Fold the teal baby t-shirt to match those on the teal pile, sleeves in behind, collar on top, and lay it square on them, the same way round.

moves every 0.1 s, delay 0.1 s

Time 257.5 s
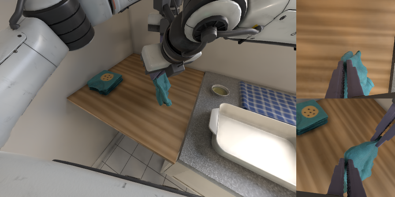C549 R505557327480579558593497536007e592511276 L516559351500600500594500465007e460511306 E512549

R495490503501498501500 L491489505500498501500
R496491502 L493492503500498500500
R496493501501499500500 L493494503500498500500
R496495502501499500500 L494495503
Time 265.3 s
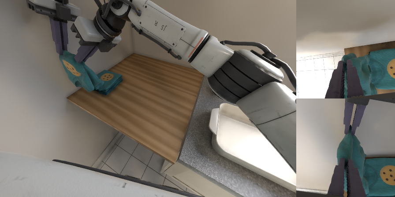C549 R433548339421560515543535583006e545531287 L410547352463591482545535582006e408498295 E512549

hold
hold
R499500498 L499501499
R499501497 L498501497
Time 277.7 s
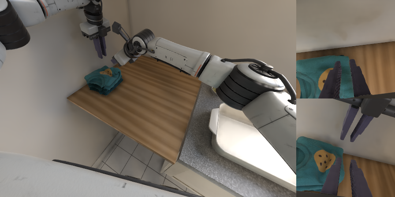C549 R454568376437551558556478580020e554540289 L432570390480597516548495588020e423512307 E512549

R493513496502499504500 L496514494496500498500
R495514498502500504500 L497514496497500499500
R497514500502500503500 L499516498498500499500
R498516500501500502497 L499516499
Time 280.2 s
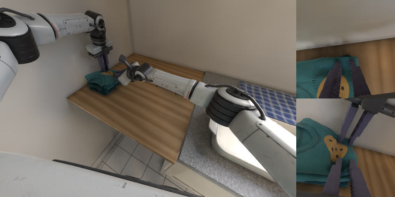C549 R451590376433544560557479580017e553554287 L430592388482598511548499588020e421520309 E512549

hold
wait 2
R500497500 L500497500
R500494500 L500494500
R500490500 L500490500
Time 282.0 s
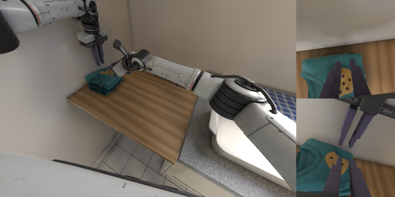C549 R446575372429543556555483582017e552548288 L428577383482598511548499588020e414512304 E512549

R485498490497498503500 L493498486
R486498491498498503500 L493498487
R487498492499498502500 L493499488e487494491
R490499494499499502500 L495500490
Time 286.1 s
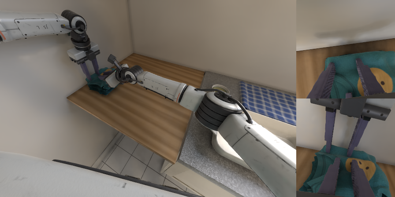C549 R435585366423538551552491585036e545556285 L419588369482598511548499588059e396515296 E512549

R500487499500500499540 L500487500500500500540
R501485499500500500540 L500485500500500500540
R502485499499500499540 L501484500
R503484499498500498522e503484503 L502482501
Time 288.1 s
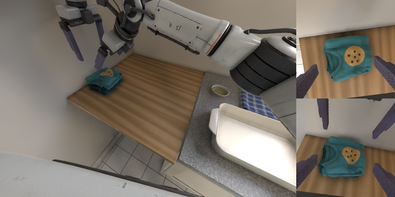C549 R455556356441571539549493587128e554525288 L433555368488599507548500588128e408503298 E512549

hold
R500500500 L500500500500500500495
R503500498 L501500500
R506499496 L501501501
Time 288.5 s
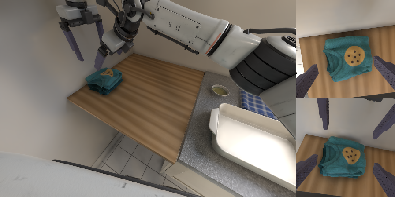C549 R455556356441571539549493587128e554525288 L433555368488599507548500588128e408503298 E512549

R509498495499501499500 L502502501
R511498494499501498500 L502502501500500499495
R512497491499500498500 L502503501e502498500
R514496490499501498500 L502504502500500499495
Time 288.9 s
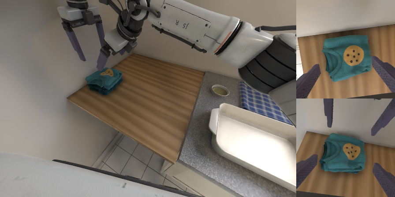C549 R460555353443573539549492587128e560524288 L434556369489599507548499588118e409503298 E512549

R516496489499501497500 L503504502
R518497488498501497500 L503506502499500499495
R519496487498501497500 L504508502
R521496486499501497500 L504508502500500499495
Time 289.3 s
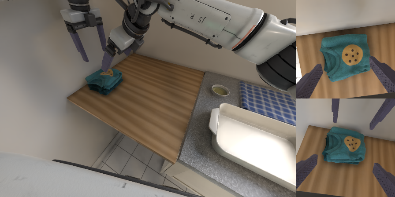C549 R467553347447576538551492586128e567521287 L436559370490599506548500588108e410504299 E512549

R522495485498501497500 L505509502500500499500
R523495484498501496500 L504510502499500499495
R524496483497501496500 L505511503
R526496481496501495500 L505512503500500499495
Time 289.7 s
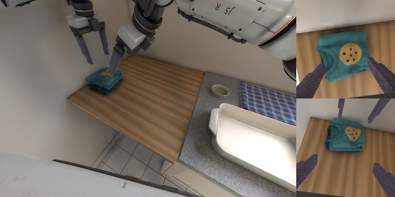C549 R478551340452579537552492585128e576518284 L438563371492600505548500588098e411506301 E512549

R527496481496500494500 L505513503499500499500
R527495480496500494500 L505515503499500499495
R528495480496501494500 L507517504499500498500
R528495480496501494500 L507519503499500498495
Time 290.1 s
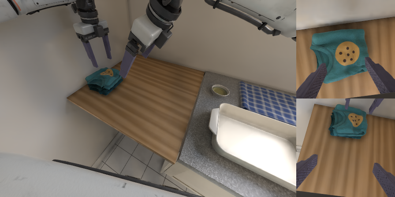C549 R490549331459585533552492585128e583514281 L440570372494600503548500588088e412509303 E512549

R528496480495500495500 L507520503499500498500
R528496479495500495500 L506521503499500498495
R528496480496501494500 L504519502
R527496480496501494500 L502516501500500499495
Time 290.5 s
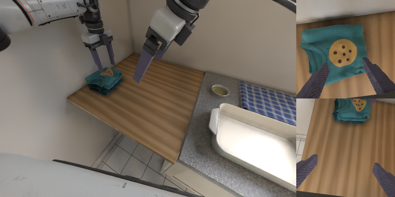C549 R501547323465589529552493585128e589512278 L443578373496600502548500588078e413513304 E512549

R527496480496500495500 L501514500
R526496481496500495500 L500513500500500500495
R525496482496501495500 L500511500
R523496483497501495500 L499510500500500500495
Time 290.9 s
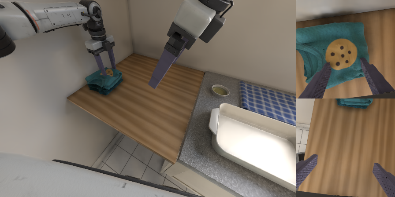C549 R513545314473593524552494585128e596510273 L443584374497600502548500588068e412516305 E512549

R521497484497500496500 L499509500
R519497485497500496500 L500508500500500499495
R518498487497501496500 L501506500
R515498489498501497500 L500505500500500500495
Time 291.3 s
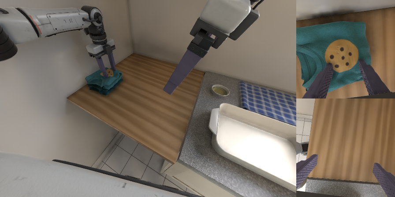C549 R523544307479596520553494585128e602508269 L443588374497600502548500588058e412518305 E512549

R512498491498500498500e507496493 L500505500
R510499493 L500504500500500500497
R505500496499500499500
hold
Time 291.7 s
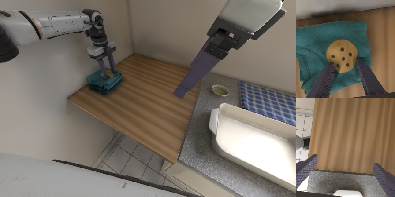C549 R527544303481596518553494585128e604508266 L443590374497600502548500588050e411518306 E512549

hold
hold
L500500499500500500510
L499501499
L499502499
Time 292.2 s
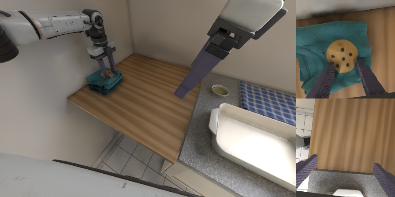C549 R527544303482597518553494585128e604508266 L443590373497600502548500588050e411518305 E512549

L499502498
L498502498
hold
L499501499
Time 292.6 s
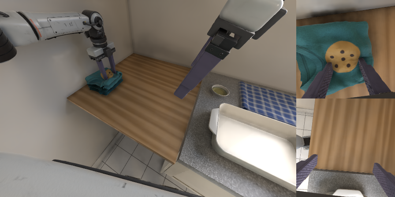C549 R527544303481597518553494585128e604508266 L443591373497600502548500588060e410518305 E512549

hold
hold
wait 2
L500497500
L500494500
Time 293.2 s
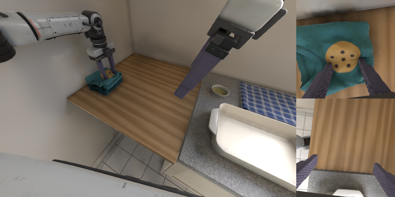C549 R527544303481597518553494585128e604508266 L442591373497600502548500588060e410518305 E512549

L500490500
L500488500
L500485500
L501483500
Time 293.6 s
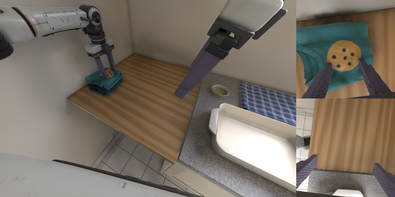C549 R527544303482597518553494585128e604508266 L442586372497600502548500588060e410517305 E512549

L501481500
L500479500e505489498
L500478500500500501500
L500478499
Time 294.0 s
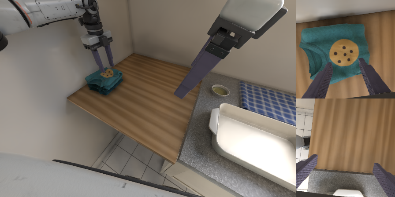C549 R527543304481597518553494585128e604508266 L442576372497600502548500588060e412512304 E512549

L499477497501500501500
L499477495
L498477493501500501500
L499478492501500502500
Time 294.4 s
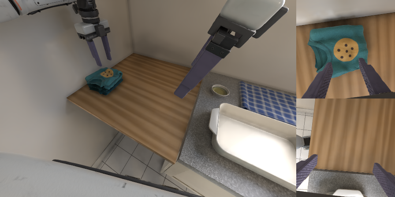C549 R527543303481597518553494585128e604507266 L442565370495600503548499588060e412507302 E512549

L498479490
L499480490500500501500
L499482491500500501500
L499485492
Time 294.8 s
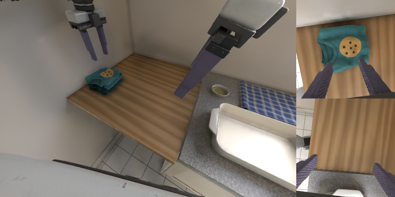C549 R527543303481597518553494585128e604508266 L441557366493600504548500588060e410503299 E512549

L499488494
L499492496500500501500
L500496497
L500499499500500500500
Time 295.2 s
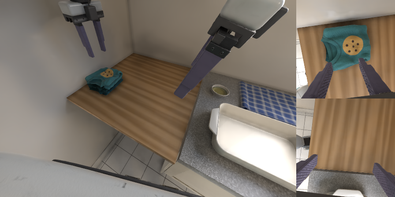C549 R527543303481597518553494585128e604508266 L441553364492600504548500588060e410502298 E512549

L500500500
hold
L501500499500500500540
L502499497500501500540
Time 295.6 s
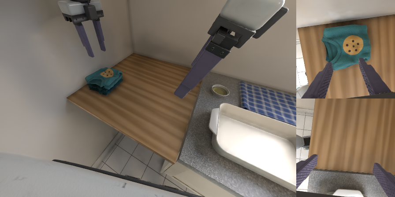C549 R527543303481597518553494585128e604508266 L441553364493600504548500588060e409501298 E512549

L504498494500502500540
L506497490500503500540
L509496486499504500540
L510494484499505499540e495493494
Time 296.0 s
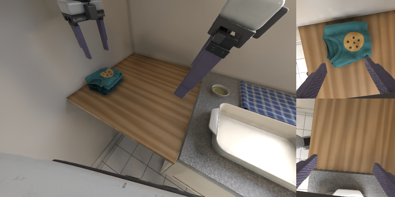C549 R527543303481597518553494585128e604508266 L444551360493600504552500585106e408500296 E512549

L511494482499505499500
L512494480499505500500
L513494480499506500500
L514493480499506499500
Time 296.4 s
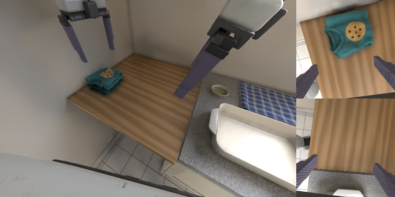C549 R527544303482597518553494585128e604508266 L449549352493600504558501581128e406498294 E512549

L514493480499506499500
L512494480499506499500
L512494481499505500500
L511494484499505500500
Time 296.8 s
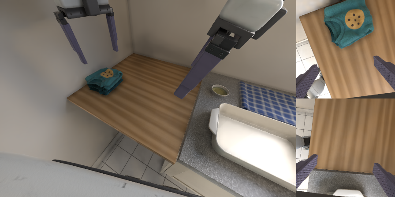C549 R527544303481597518553494585128e604508266 L454546343495600504565501576128e404497292 E512549

L509496486499504499500
L507497489499503499500
L505497492499502500500
L503499495
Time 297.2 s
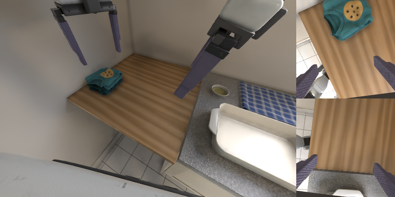C549 R527544303482597518553494585128e604508266 L458544337495600503570501572128e404496291 E512549

L501500499500501500500
hold
L500500500
hold
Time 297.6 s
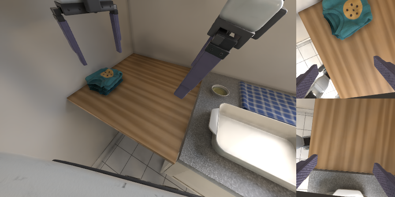C549 R527544303482597518553494585128e604508266 L459544337495600503570501571128e404496291 E512549

hold
hold
hold
hold
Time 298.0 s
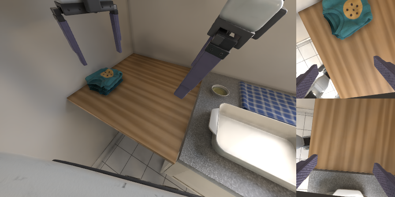C549 R527544303482597518553494585128e604508266 L459544337495600503570501571128e404496291 E512549

hold
hold
hold
hold
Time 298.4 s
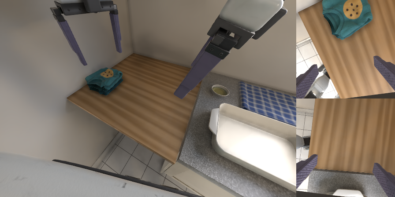C549 R527544303481597518553494585128e604508266 L459544337495600503570501571128e404496291 E512549

done
